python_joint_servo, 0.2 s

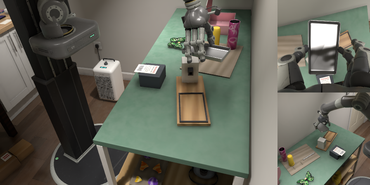R joints -57 41 -43 96 -139 -42 -73, 671 246 242, 34 -2 -94, -4 -100 1, 93, tips 0 -60 176, 30 95 176, 0 56 178, -30 95 176. Torso joints 888. Base. Camera 1007 -662 750, -50 62 -60, 82 56 -10
arm.servo_j([-0.999, 0.724, -0.754, 1.678, -2.434, -0.731, -1.269])
arm.gripper.move(0.093)
arm.move_thumb(0.000, -0.060, 0.176)
arm.move_index(0.030, 0.095, 0.176)
arm.move_middle(0.000, 0.056, 0.178)
arm.move_ring(-0.030, 0.095, 0.176)
torso.move(0.888)
base.move(0.000, 0.000, 0.000)

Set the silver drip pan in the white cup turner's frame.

arm.servo_j([-1.015, 0.759, -0.815, 1.688, -2.423, -0.750, -1.138])
arm.gripper.move(0.078)
arm.move_thumb(0.000, -0.037, 0.174)
arm.move_middle(0.000, 0.020, 0.172)
